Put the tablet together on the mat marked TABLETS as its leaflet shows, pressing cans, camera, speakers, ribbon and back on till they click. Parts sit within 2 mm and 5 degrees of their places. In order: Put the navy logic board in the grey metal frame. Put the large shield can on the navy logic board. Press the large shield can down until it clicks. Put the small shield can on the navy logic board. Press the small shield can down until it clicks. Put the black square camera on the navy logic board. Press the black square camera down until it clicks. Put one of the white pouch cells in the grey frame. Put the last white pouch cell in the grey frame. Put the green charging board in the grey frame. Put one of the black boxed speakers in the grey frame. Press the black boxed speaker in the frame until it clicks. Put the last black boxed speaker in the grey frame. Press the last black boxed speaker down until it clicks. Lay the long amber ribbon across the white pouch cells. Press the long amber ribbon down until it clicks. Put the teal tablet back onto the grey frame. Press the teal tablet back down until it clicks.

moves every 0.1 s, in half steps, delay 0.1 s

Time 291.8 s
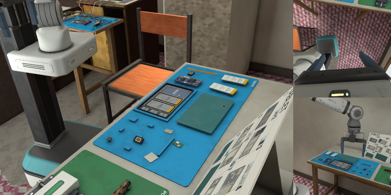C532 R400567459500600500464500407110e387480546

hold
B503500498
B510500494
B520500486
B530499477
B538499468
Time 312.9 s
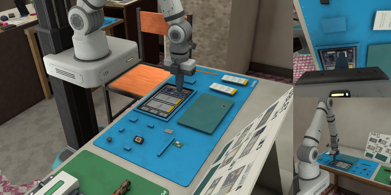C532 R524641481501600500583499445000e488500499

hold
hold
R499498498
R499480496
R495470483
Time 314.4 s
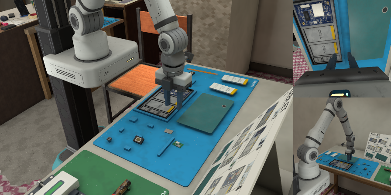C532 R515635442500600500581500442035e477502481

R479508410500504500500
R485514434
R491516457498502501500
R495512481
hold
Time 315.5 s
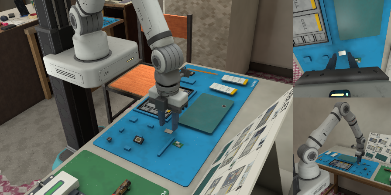C532 R510639421500600500582500443035e475509469

R500518500
R500518500
R500514500
R500510500
hold
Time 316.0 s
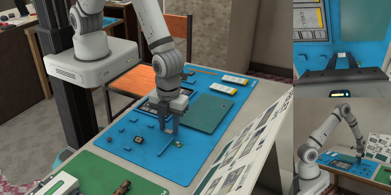C532 R511642421500600500587500451035e477511468

R500504500
hold
R498500501500500500488
R500500500
hold
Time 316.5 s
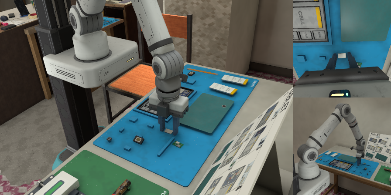C532 R510643421500600500587500451033e477512467

hold
R500500500500500500496
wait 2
R498486501
R499472502500502500500
R501468510500512500500
R501476520500526500500
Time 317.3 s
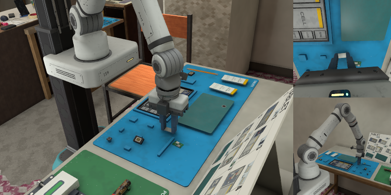C532 R510641421500600500587500450026e476510468

R503482536500536500500
R502482549500538500500
R504486557500540500500
R504490557500540500500
R503496559500542500500
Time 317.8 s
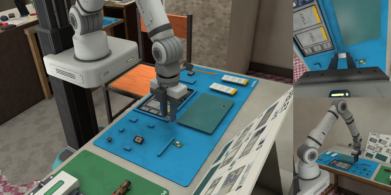C532 R511636430500600500569500428026e475505475

R504498561500540500500
R504500561502540499500
R504500561502540499500
R503500559500542500500
R504498561500542500500
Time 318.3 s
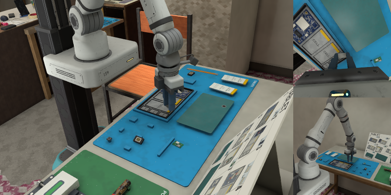C532 R512636445500600500540500408026e476500483

R505498561500542500500
R504500561500540500500
R503500559500540500500
R503500559502540499500
R503500559502542499500
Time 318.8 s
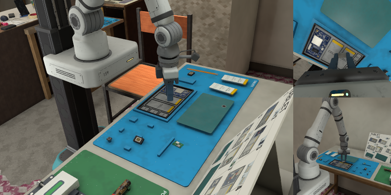C532 R513635461500600499505499400026e477497491

R505500561500542500500
R504502561501540502500
R504504561500540500500
R504510555502540499500
R502514549502540499500
